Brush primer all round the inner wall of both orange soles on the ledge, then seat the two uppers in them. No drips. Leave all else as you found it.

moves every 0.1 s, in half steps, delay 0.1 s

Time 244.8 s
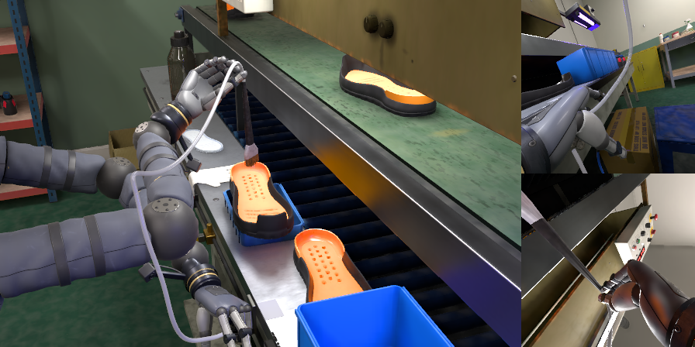C524 R485579542585448496499490600000t518535625i522552626m504546624r488547622l472549610e460610442 L477674440511574434441559555096t515512623i523396625m506394625r490460567l476464562e413639548

hold
hold
hold
hold
hold
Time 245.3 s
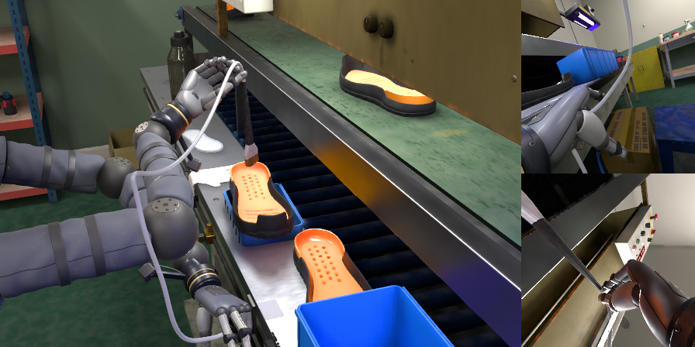C524 R485579542585448496499490600000t518535625i522552626m504546624r488547622l472549610e460610442 L477674440511574434441559556096t515512623i523396625m506394625r490460567l477464562e413639548

hold
hold
hold
hold
hold
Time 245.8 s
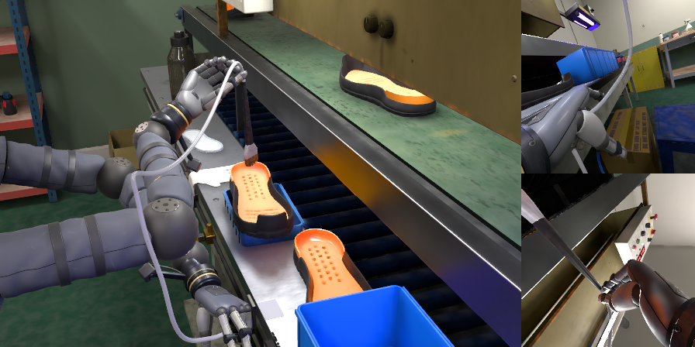C524 R485579542585448496499490600000t518535625i522552626m504546624r488547622l472549610e460610442 L477674440511574434441559556096t515512623i523396625m506394625r490460567l477464562e413639548

hold
hold
hold
Lr498495492
hold
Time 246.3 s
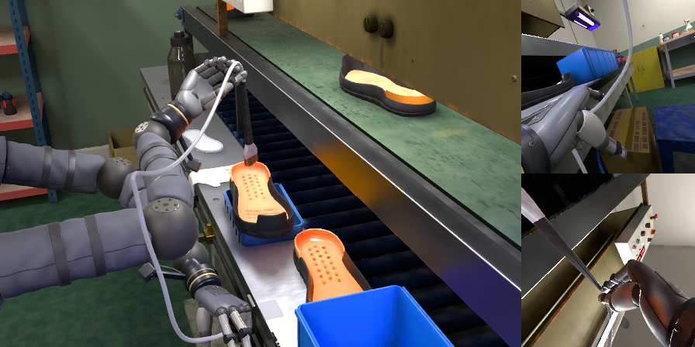C524 R485579542585448496499490600000t518535625i522552626m504546624r488547622l472549610e460610442 L477674440511574434441559556096t515512623i523396625m506394625r490460567l477464562e413639548

hold
R510508478496500499500
R518516456491500499500
R527522439491500499500
R534526436489500498500e519504430
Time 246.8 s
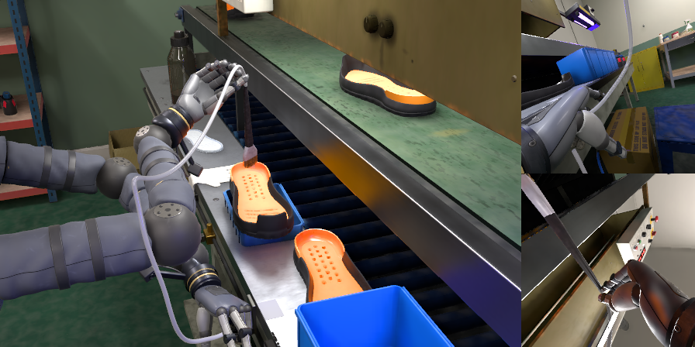C524 R487581535585447498499494600000t518535625i522553626m504546624r488547622l472549610e463612433 L477674440511574434441559555096t515512623i523396625m506394625r490460567l477464562e413639548

R540528459e511504452
R541526487496500499500e504508481
R538524502e501508496
R532526507e499504504
R518524517
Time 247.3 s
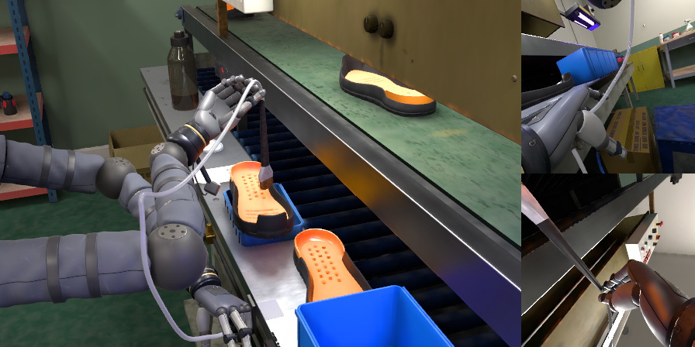C524 R495585528583445499499498600000t518535625i522553626m504545624r488547622l472549610e465612426 L477674440511574434441559555096t515512623i523396625m506394625r490460567l477464562e413639548

R506522526
R503522531
R504520529
R503520531
R503520531
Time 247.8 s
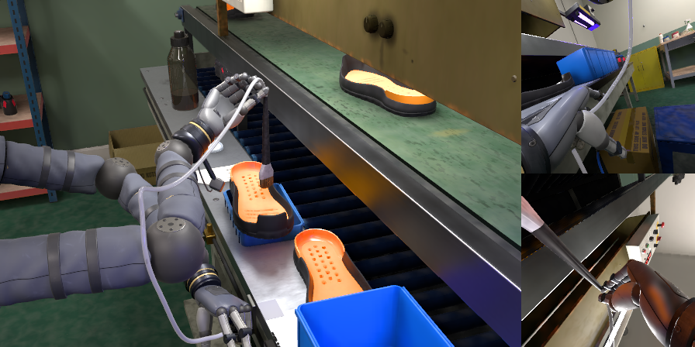C524 R496585534583445499500498600000t518535625i521553626m504545624r488547622l472549610e464612432 L477674440511574433441559555096t515512623i523396625m506394625r490460567l477464562e413639548

R501518534
R501516534 Lr498494492
R499510533499500502500
R495500533
R495500533
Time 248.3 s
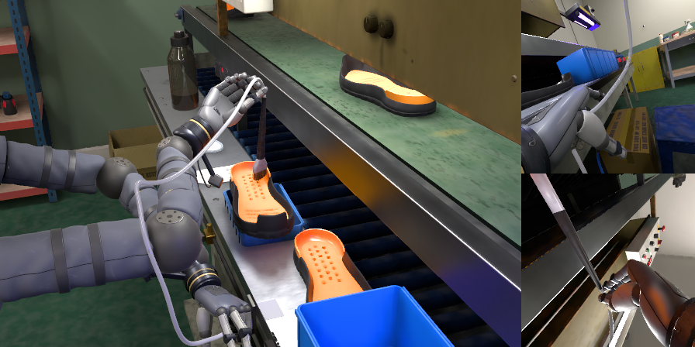C524 R495587543584445499500498600000t518535625i522553626m504545624r488547622l472549610e461614441 L477674440511574434441559555096t515512623i523396625m506394625r490460567l477464562e413639548

R497502529
R497502525e489494527
R497500522e490490525
R495500521
R496502524
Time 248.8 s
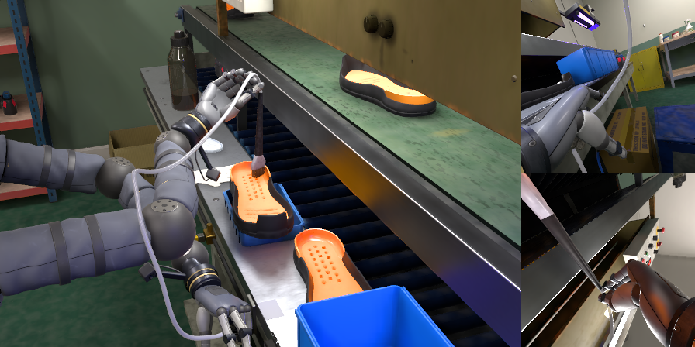C524 R493587549584445499500498600000t518535625i522553626m504545624r488547622l472549610e459613446 L477674440511574433441559555096t515512623i523396625m506394625r490460567l477464562e413639548

R495500525
R490500529
R483500532 Lr499494492
R479502534
R478502529
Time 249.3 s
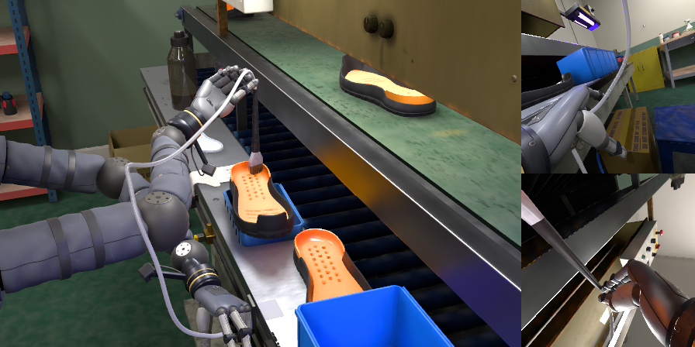C524 R490587556584446499500498600000t518535625i522553626m504545624r488547622l472549610e455613453 L477674440511574434441559555096t515512623i523396625m506394625r490460567l477464562e413639548

R476500520
R467500513
R454500510e489498517
R455500498e495498507
R463500487e502498501
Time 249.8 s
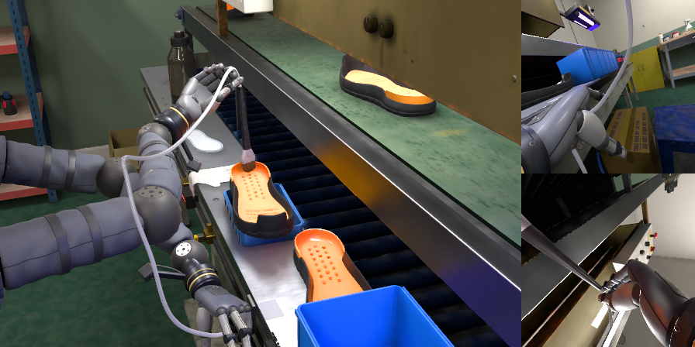C524 R479587561584445500500498600000t518535625i522553626m504546624r488547622l472549610e451613459 L477674440511574434441559556096t515512623i523396625m506394625r490460567l477464562e413639548

R479502485
R491500484
R495498472 Lr498495493
R493500464
R498500474
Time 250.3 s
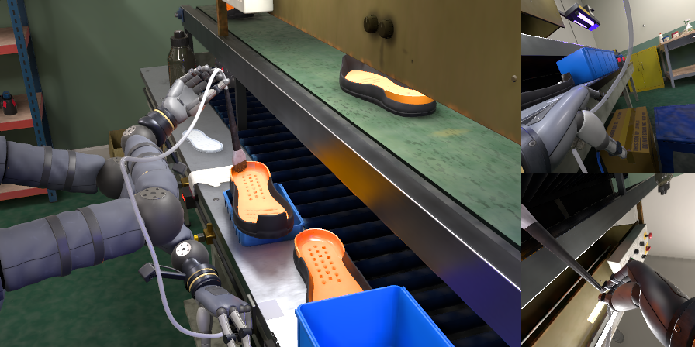C524 R474587556584446500499499600000t518536625i522553626m504546624r488547622l472549610e454614454 L477674440511574434441559556096t515512623i523396625m506394625r490460567l477464562e413639548

hold
hold
hold
R503502499
R504502491
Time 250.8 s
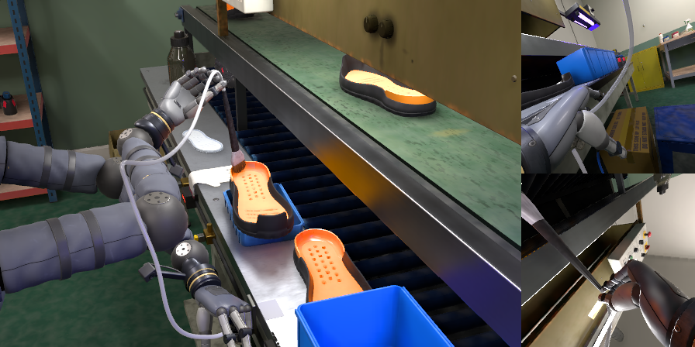C524 R473587554584446500499499600000t518536625i522553626m504546624r488547622l472549610e455614453 L477674440511574434441559556096t515512623i523396625m506394625r490460567l477464562e413639548

R504502473
R506500463
R506500466
R505500472
R504500476e509494484
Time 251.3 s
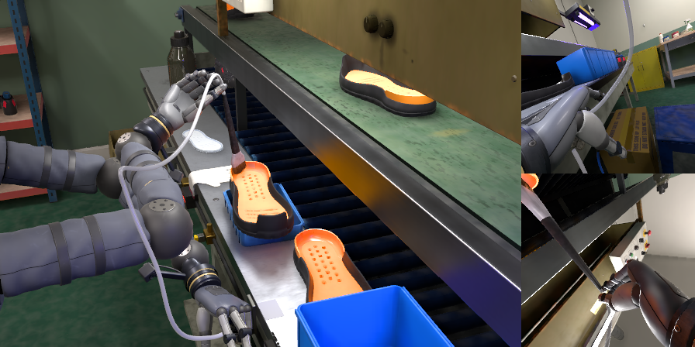C524 R474587547584446500499499600000t518536625i522553626m504546624r488547622l472549610e458614448 L477674440511574434441559555096t515512623i523396625m506394625r490460567l477464562e413639548

R507500476
R508500474
R510502468
R510502461
R512500455
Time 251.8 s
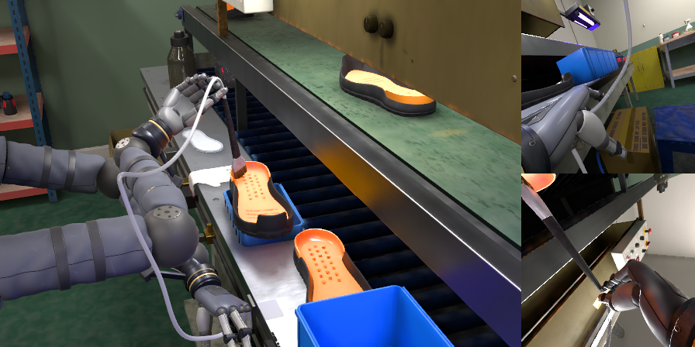C524 R475587539584446500499499600000t518536625i522553626m504546624r488547622l472549610e461614439 L477674440511574434441559555096t515512623i523396625m506394625r490460567l477464562e413639548

R510500454
R507502461e510494468 Lr498495492
R505504472
R504504476
R503504471
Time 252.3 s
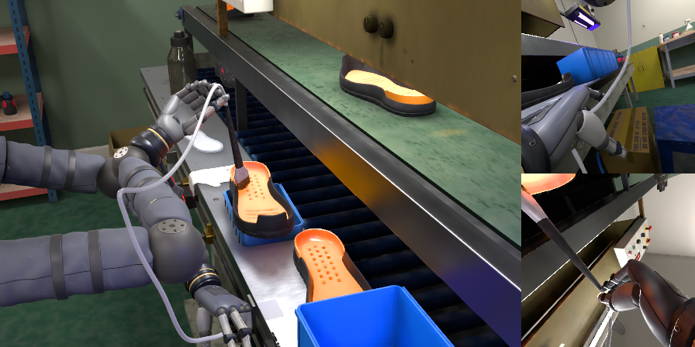C524 R476587529584446500499499600000t518536625i522553626m504546624r488547622l472549610e464614431 L477674440511574434441559555096t515512623i523396625m506394625r490460567l477464562e413639548

R502504465
R503504463
R504502466
R503502468
R504504469
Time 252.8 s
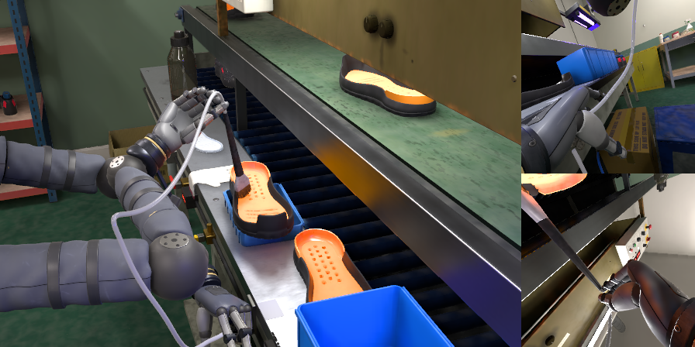C524 R476588519584446500499499600000t518536625i522553626m504546624r488547622l472549610e466616422 L477674440511574434441559555096t515512623i523396625m506394625r490460567l477464562e413638548

R506504470
R506504470e502496472
R509504465e502494465
R510504461e500496464
R512504462
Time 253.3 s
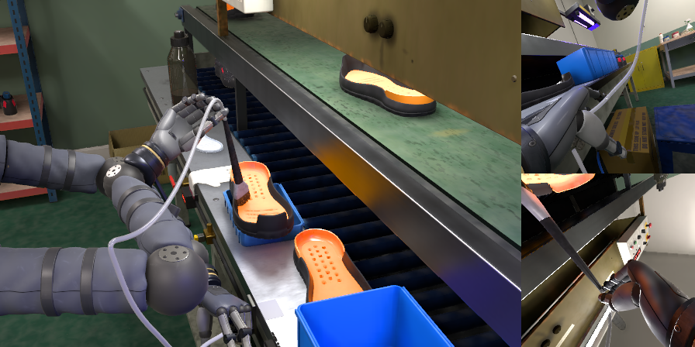C524 R477589512584446500499499600000t518535625i522553626m504546624r488547622l472549610e466615415 L477674440511574434441559555096t515512623i523396625m506394625r490460567l477464562e413638548

R518500471 Lr499494492
R526498491
R536498508
R546496514
R548484516
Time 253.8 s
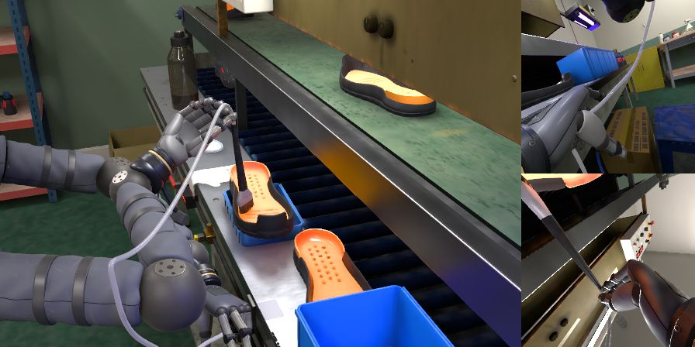C524 R483588507584446499500498600000t518535625i522553626m504545624r488547622l472549610e466615407 L477674440511574434441559556096t515512623i523396625m506394625r490460567l477464562e413639548

R538458516e502470508
R526440518e503456514
R520440521e501460520
R515456517e500472514
R508476510e500482507
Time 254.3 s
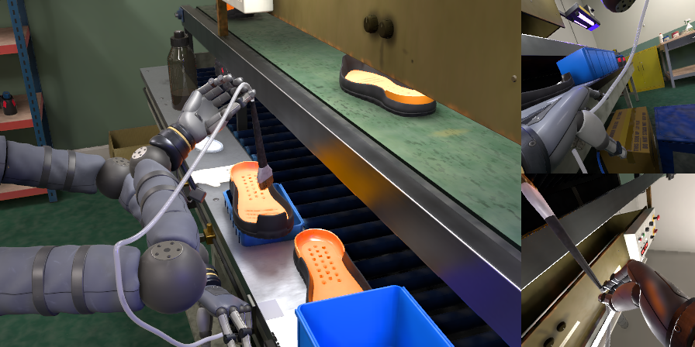C524 R490578511584446499500498600000t518535625i522554627m505544623r488547622l472549610e466609410 L477674440511574434441559556096t515512623i523396625m506394625r490460567l477464562e413638548

Re499490504 Lr498494493
hold
hold
hold
hold
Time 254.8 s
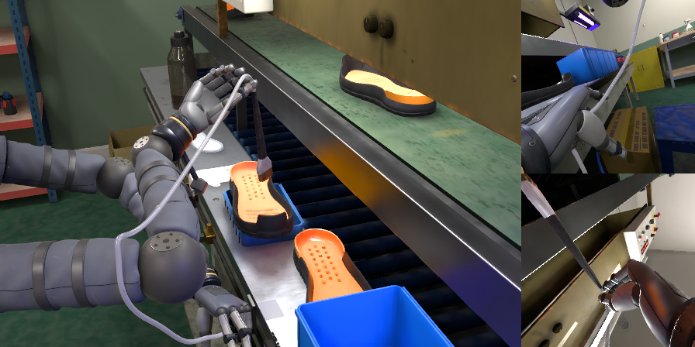C524 R491575512584446499500498600000t518535625i522554627m505544623r488547622l472549610e466607411 L477674440511574434441559556096t515512623i523396625m506394625r490460567l477464562e413638548

hold
hold
hold
hold
hold
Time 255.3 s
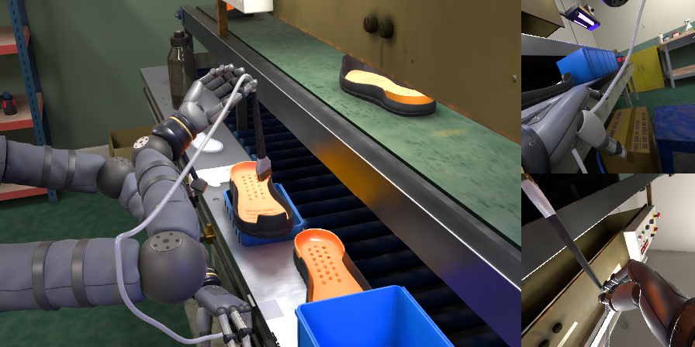C524 R491575512584446499500498600000t518535625i522554627m505544623r488547622l472549610e466607411 L477674440511574434441559556096t515512623i523396625m506394625r490460567l477464562e413638548

hold
hold
hold
Lr498495492
hold
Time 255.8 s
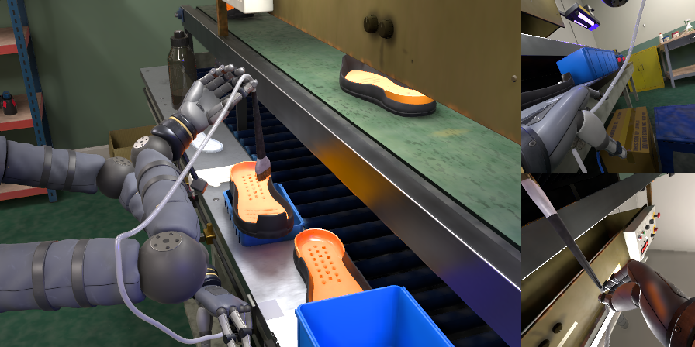C524 R491575512584446499500498600000t518535625i522554627m505544623r488547622l472549610e466607411 L477674440511574434441559556096t515512623i523396625m506394625r490460567l477464562e413638548

hold
hold
hold
hold
hold
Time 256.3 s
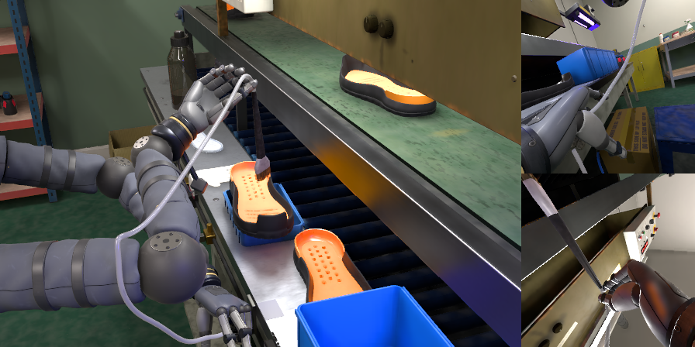C524 R491575512584446499500498600000t518535625i522554627m505544623r488547622l472549610e466607411 L477674440511574434441559555096t515512623i523396625m506394625r490460567l477464562e413638548

hold
hold
hold
Lr498494493
hold
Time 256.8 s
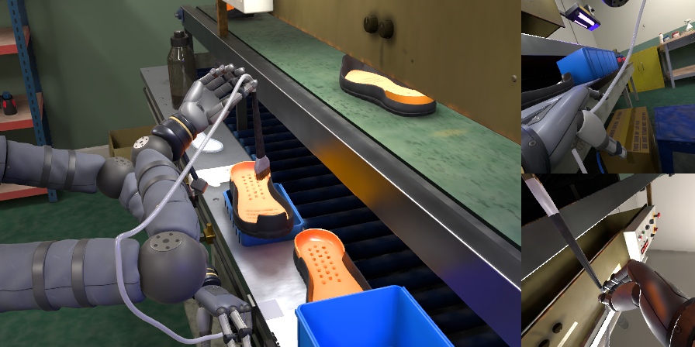C524 R491575512584446499500498600000t518535625i522554627m505544623r488547622l472549610e466607411 L477674440511574434441559555096t515512623i523396625m506394625r490460567l477464562e413638548

hold
hold
hold
hold
hold
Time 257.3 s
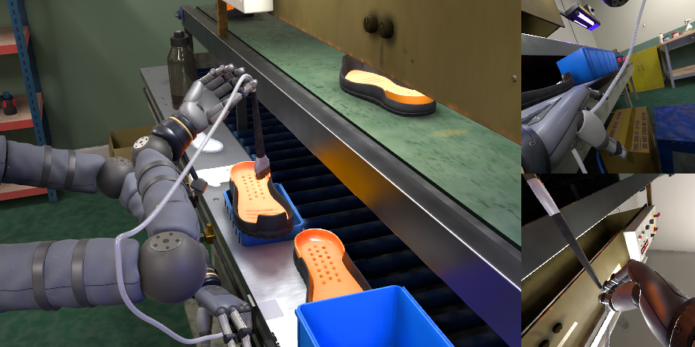C524 R491575512584446499500498600000t518535625i522554627m505544623r488547622l472549610e466607411 L477674440511574434441558556096t515512623i523396625m506394625r490460567l477464562e413638548

hold
hold
hold
hold
hold
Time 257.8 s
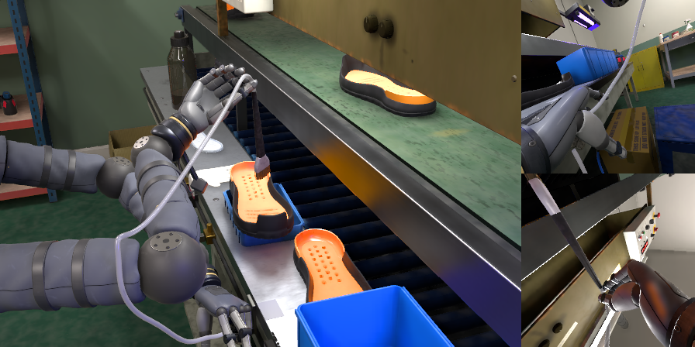C524 R491575512584446499500498600000t518535625i522554627m505544623r488547622l472549610e466607411 L477674440511574434441558556096t515512623i523396625m506394625r490460567l477464562e413638548

hold
Lr498495492
hold
hold
hold
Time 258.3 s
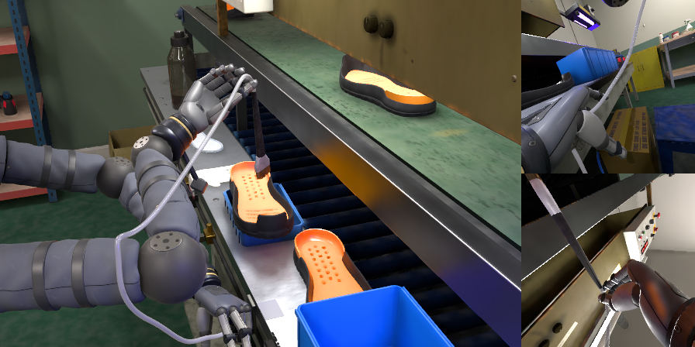C524 R491575512584446499500498600000t518535625i522554627m505544623r488547622l472549610e466607411 L477674440511574434441558555096t515512623i523396625m506394625r490460567l477464562e413638548

hold
hold
hold
hold
hold
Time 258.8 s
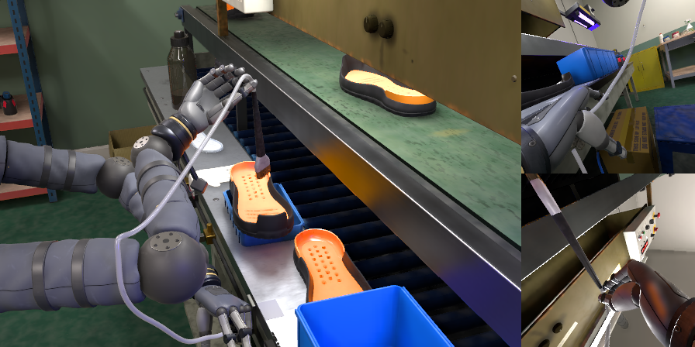C524 R491575512584446499500498600000t518535625i522554627m505544623r488547622l472549610e466607411 L477674440511574434441558555096t515512623i523396625m506394625r490460567l477464562e413638548

hold
hold
Ll502493493
hold
hold
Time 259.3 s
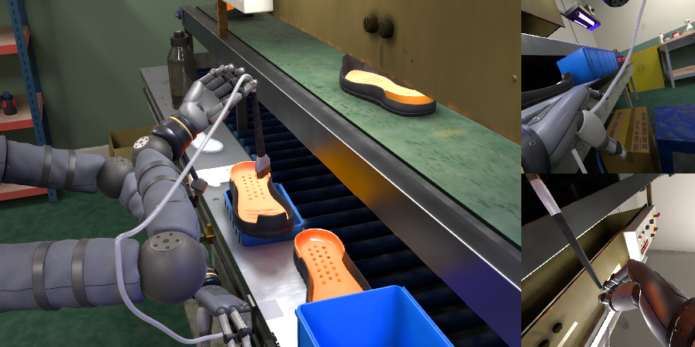C524 R491575512584446499500498600000t518535625i522554627m505544623r488547622l472549610e466607411 L477674440511574434441558555096t515512623i523396625m506394625r490460567l477464562e413638548

hold
hold
hold
hold
hold
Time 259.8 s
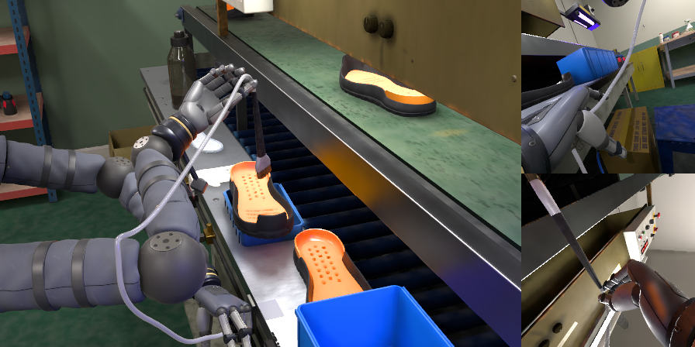C524 R491575512584446499500498600000t518535625i522554627m505544623r488547622l472549610e466607411 L477674440511574434441558555096t515512623i523396625m506394625r490460567l477464562e413638548

hold
hold
Lr499494493
hold
hold
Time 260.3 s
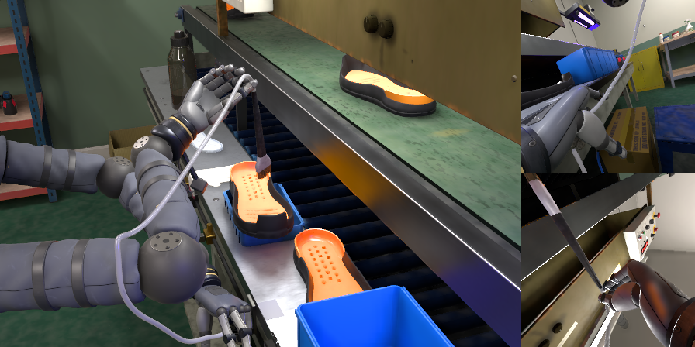C524 R491575512584446499500498600000t518535625i522554627m505544623r488547622l472549610e466607411 L477674440511574434441558555096t515512623i523396625m506394625r490460567l477464562e413638548

hold
hold
hold
hold
Lr498494493
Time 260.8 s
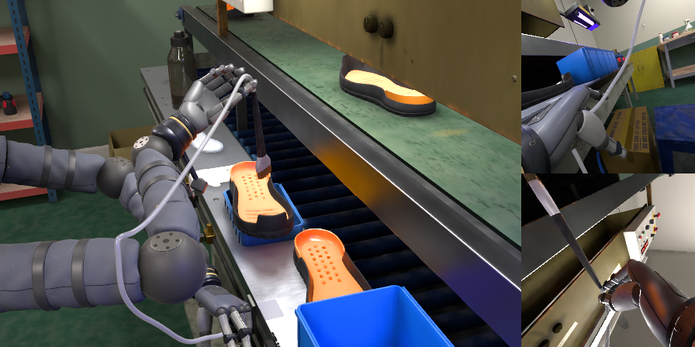C524 R491575512584446499500498600000t518535625i522554627m505544623r488547622l472549610e466607411 L477674440511574434441559556096t515512623i523396625m506394625r490460567l477463562e413638548

hold
hold
hold
hold
hold
